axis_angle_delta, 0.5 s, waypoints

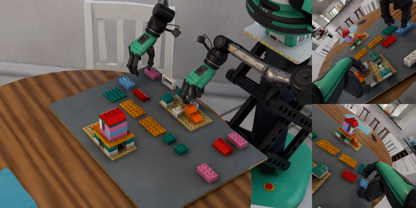R 510 -205 105, -1 0 -100, 100 0 -1, 40, tips 15 19 124, 23 74 125, 7 74 125, -10 40 66, -22 39 59. L 430 -4 67, 1 -2 -100, -100 3 -1, 40, tips 15 -19 124, 23 -73 125, 6 -74 125, -10 -40 61, -22 -40 54. Base. Camera 1376 1079 1162, -46 -64 -62, -81 58 1

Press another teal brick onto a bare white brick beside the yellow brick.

right position: 4.5 14.8 0.8; rotation: -0.19 0.16 -0.97 0.9; gripper: 4.0; thumb: -0.1 0.0 0.0; index: 0.0 0.0 0.0; middle: 0.0 0.0 0.0; ring: 0.0 0.0 0.0; little: 0.0 0.0 -0.1
left position: 0.2 10.2 5.1; rotation: 0.65 0.76 0.03 0.6; gripper: 3.9; thumb: 0.0 0.0 0.1; index: 0.0 -0.1 0.1; middle: 0.0 0.0 0.1; ring: 0.0 0.0 0.3; little: 0.1 0.0 0.5
base: 0.0 0.0 0.0
